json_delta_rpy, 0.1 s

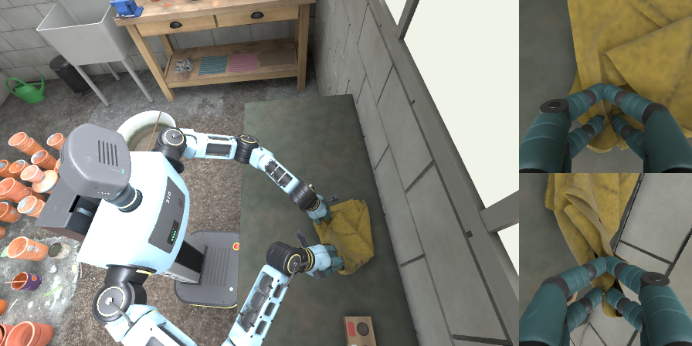R 608 -78 1012, 65 15 -75, 66 39 65, 0, tips 18 -4 131, 19 5 133, -19 7 130, -19 -9 130. L 603 125 871, 41 9 -91, 20 -98 0, 0, tips 19 3 130, 19 -5 132, -19 -6 130, -19 11 130. Base. Camera 486 -233 1805, -14 49 -86, 99 8 -11

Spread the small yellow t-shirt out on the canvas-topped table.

{"right": {"position": {"x": -0.8, "y": -2.7, "z": 1.6}, "rotation": {"roll": 1.0, "pitch": 0.3, "yaw": -0.6}}, "left": {"position": {"x": -0.5, "y": 0.1, "z": 6.4}}}
